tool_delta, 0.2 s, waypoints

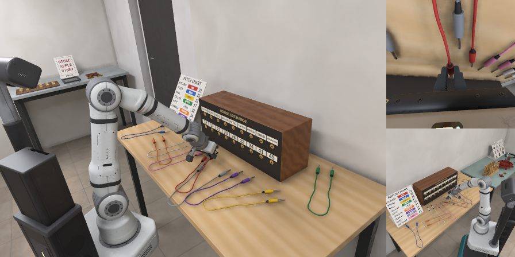R 22 642 1038, 34 82 46, -80 -1 60, 12. Base. Camera 682, -5 43 90, 99 11 0

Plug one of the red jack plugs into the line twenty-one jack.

R473519474503501503488
